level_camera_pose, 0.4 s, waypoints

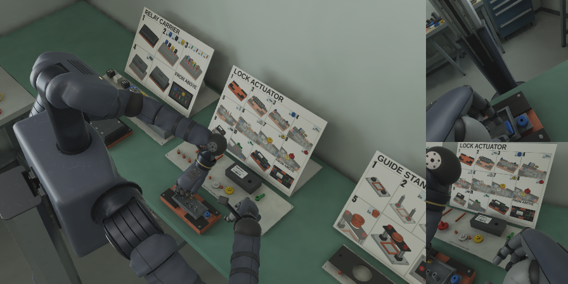R 49 1266 873, -46 81 36, 61 0 79, 14, tips 15 26 124, 15 67 125, 6 43 74, -10 40 66, -21 39 60. L -105 1337 1011, -12 98 12, 69 -1 72, 6, tips 15 -32 124, 16 -61 125, 7 -45 62, -10 -43 56, -22 -41 51. Camera 1388, 0 73 68, 100 1 0
R512816468454581536561500579014t500500500i500500500m500500500r500500500l500500500 L474834503488598512569499572006t500500500i500500500m500500500r500500500l500500500

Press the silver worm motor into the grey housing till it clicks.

Rt499500500 L474835503488599511570500572000t502486496i502514495
